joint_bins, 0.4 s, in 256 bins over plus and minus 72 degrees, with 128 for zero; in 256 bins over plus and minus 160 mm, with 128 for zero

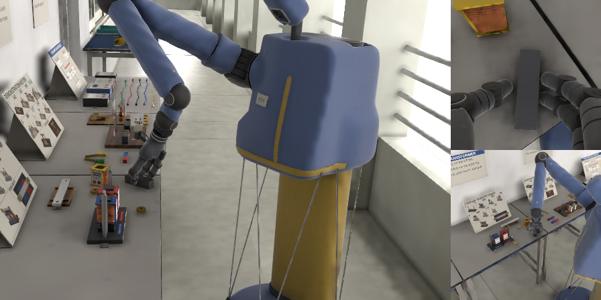R joints 122 21 -135 136 -73 -2 -4, 551 -253 32, 13 -42 -90, -95 -31 1, 38, tips 0 -30 177, 15 30 178, -15 30 178. Torso joints 627. Base. Camera 1590 1279 780, -65 -69 -33, -74 68 4

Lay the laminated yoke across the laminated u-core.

127 127 128 128 128 127 128 20 128 136 124 128 123 125 128 124 126 127 128 128 128
